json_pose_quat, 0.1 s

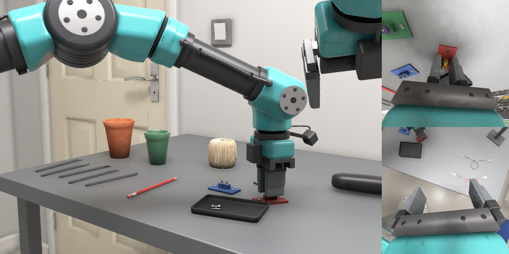R 577 -333 262, 59 36 -72, 62 -77 13, 94. L 792 -35 29, 1 -1 -100, -40 -92 1, 20. Camera 111 -589 294, 64 75 -16, 76 -65 0
{"right": {"position": [0.577, -0.333, 0.262], "rotation": [0.064, -0.866, -0.333, -0.368], "gripper": 0.094}, "left": {"position": [0.792, -0.035, 0.029], "rotation": [0.005, 0.979, -0.203, 0.005], "gripper": 0.020}}

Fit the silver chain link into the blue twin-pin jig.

{"left": {"position": [0.781, -0.031, 0.042], "rotation": [0.005, 0.975, -0.222, 0.005]}}
